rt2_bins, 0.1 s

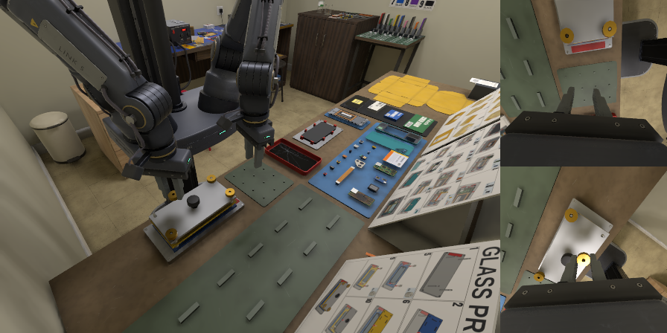R 354 -234 115, 0 1 -100, -79 -61 -1, 23. L 398 -7 119, 0 1 -100, -98 22 1, 35. Base. Camera 755 -377 533, -54 54 -65, 70 72 1

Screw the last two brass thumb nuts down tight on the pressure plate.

0 125 118 125 128 127 138 222 130 112 125 129 128 156 174 128 128 128
